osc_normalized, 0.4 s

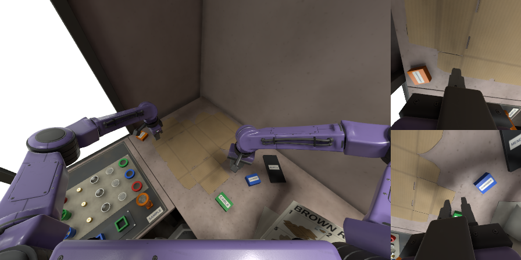R 409 -183 118, 0 -1 -100, -35 -94 1, 26. L 597 215 63, 0 0 -100, -78 -63 0, 0. Base. Head 0 52. Camera 125 0 734, 62 0 -79, 0 -100 0

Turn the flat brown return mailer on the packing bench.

[-0.099, 0.688, -0.135, -0.004, 0.003, -0.243, 0.99, 0.006, 0.003, -0.019, 0.000, 0.000, 0.000, 1.00, 0.000, 0.000, 0.000, 0.000, 0.000]
